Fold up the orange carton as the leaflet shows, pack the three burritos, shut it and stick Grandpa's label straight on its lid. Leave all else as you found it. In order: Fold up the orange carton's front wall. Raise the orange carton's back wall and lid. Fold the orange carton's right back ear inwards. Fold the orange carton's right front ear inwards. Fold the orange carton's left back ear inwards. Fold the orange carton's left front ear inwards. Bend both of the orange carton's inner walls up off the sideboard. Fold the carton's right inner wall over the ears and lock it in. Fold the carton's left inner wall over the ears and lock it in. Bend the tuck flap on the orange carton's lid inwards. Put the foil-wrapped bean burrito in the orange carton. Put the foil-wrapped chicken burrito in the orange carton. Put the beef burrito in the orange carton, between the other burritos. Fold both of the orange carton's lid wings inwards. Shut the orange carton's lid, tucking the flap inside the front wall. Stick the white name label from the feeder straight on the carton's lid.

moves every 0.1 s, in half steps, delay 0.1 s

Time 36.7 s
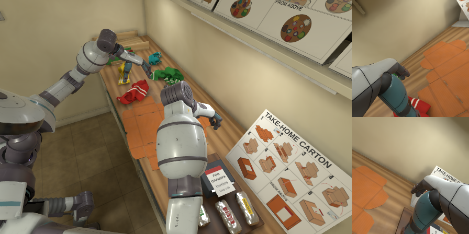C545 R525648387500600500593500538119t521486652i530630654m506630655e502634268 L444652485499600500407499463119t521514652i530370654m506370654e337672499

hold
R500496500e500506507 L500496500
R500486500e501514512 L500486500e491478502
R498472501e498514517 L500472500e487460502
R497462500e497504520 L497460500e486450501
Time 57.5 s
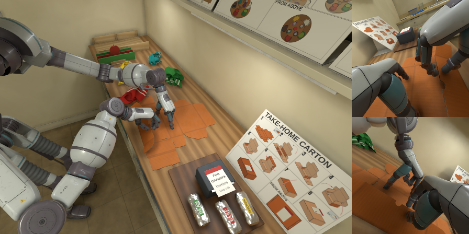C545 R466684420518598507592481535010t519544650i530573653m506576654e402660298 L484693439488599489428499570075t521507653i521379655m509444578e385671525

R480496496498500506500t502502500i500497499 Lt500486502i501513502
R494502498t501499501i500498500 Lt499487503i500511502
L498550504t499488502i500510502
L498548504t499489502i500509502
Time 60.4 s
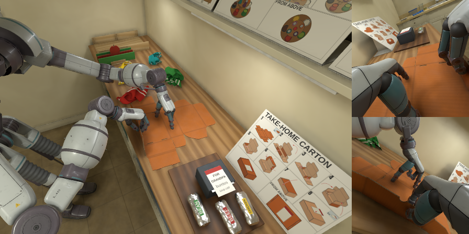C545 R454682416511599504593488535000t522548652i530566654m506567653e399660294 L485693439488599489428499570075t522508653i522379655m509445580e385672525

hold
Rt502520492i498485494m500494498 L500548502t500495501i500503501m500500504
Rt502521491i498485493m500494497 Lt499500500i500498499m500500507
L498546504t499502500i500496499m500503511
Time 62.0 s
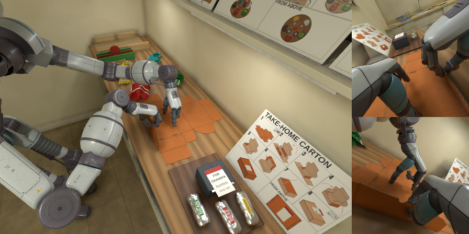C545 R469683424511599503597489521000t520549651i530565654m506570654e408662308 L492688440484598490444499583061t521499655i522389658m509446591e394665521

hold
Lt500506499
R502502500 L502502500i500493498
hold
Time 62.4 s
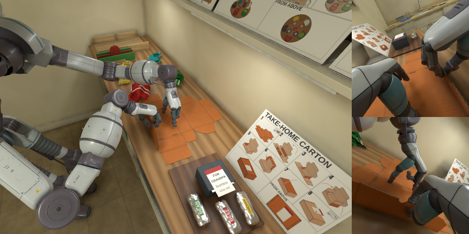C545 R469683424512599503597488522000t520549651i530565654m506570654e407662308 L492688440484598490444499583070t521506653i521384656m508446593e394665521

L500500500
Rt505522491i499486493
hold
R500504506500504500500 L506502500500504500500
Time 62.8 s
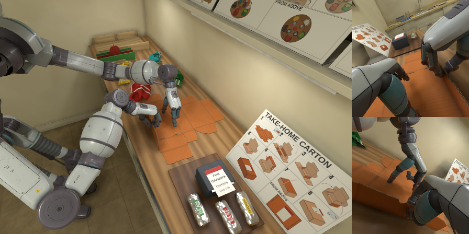C545 R469682424512599503597488522000t521548651i530564653m506569654e407662308 L492688440484598490444499583071t521506653i522383656m508446593e394665521

R502502520500518500500 L522502502498516500500
R504504532500530500500 L536500502498526500500
R506504538500534500500 L542502504498532502500
R504504532500530500500 L544502504500532502500
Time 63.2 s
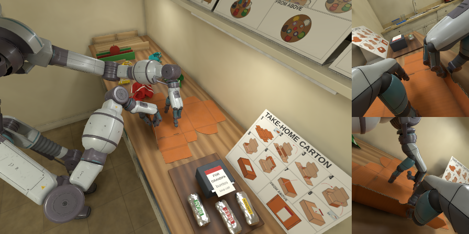C545 R469682427512599502599488511000t520548652i529564653m506569654e409665315 L496688440483598491453500588071t521506653i522383656m508446593e398663518

R502504518498518500500 L544504504500534502500
R500504506 L546504504500534502500
L548506504500536502500
L548506502500536502500
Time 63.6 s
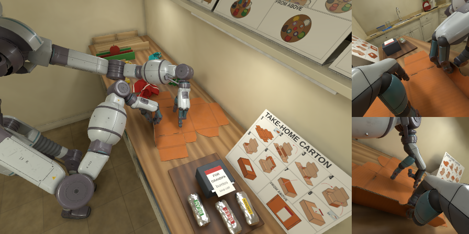C545 R470682432512599499599488498000t520548652i529564653m506570654e412667324 L505688442480598494476501597071t521506653i522383656m508446593e410654507

L548506504502536502500
L540506504502530500500
L522502500502518500500
Rt506522492m500489495
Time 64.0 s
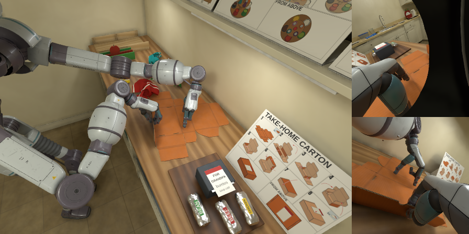C545 R470682431512599499599488498000t520548652i529564653m506570654e412667324 L514689443477597498500502600071t521506653i522383656m508446593e422639491

hold
hold
hold
L502502500
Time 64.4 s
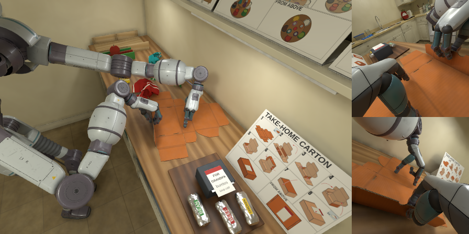C545 R470682431512599499599488498000t520548652i529564653m505569654e412667324 L515689443477597500503501600071t521506653i522383656m508446593e424637488

L502504500
hold
hold
hold
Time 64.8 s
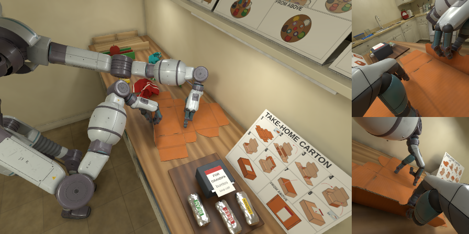C545 R470682431512599499599488498000t520548652i529564653m505569654e412667324 L515690443477597500503501600071t521506653i522383656m508446593e424637488

L498456504
L496414508500498500500
L486410520502486496500
L470442532502474496500e459534592
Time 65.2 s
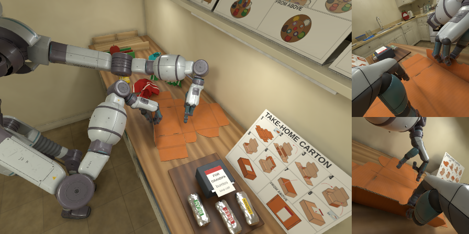C545 R470682431512599499599488498000t520548652i529564653m505569654e412667324 L514678444478598500502500600071t521506653i522383656m508446593e424635491

L458466546502466494500
L456474552502464492500
L452482554502462494500
L452482552502460494500
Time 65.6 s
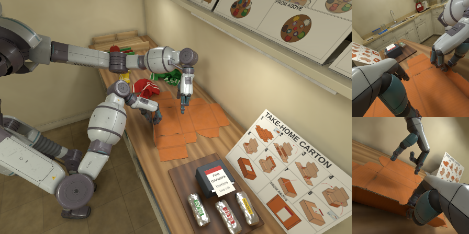C545 R470682431512599499599488498000t520548652i529564653m505569654e412667324 L506671453484599499478498597071t521506653i522383656m508446593e413644511

L452482552502460492500
L452482552502462492500
Rt507523491i500488495 L452480554502462494500
L452482552504462494500
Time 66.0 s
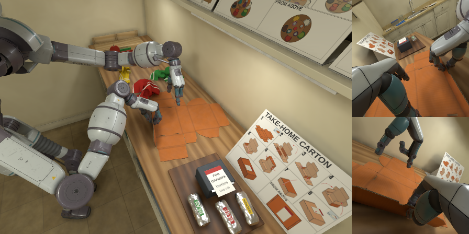C545 R470682431512599499599488498000t520548652i529564653m505569654e412667324 L496667464490599497451498587071t521506653i522383656m508446593e398651529

L452484552504462494500
L454484552504462492500
L454484552504462492500
L456486552504462494500
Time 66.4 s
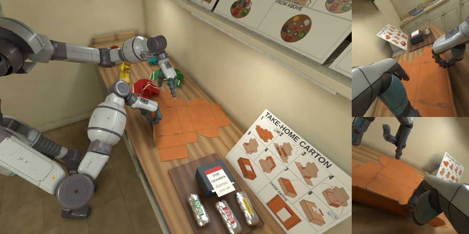C545 R470682431512599499599488498000t520548652i529564653m505569654e412667324 L487663475497600499428499570071t521506653i522383656m508446593e383653544

L460490548502462496500e440492552
L464494544502462498500
L468496542502462498500
L472496540500462500500
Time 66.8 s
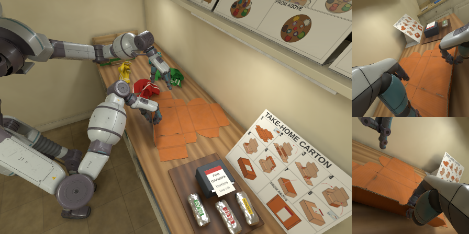C545 R470682431512599499599488498000t520548652i529564653m505569654e412667324 L478661484500600500412500547071t521506653i522383656m508446593e371652554

L472498540500462500500
L472500540500462500500
L472500540500460500500
L474500542500460502500
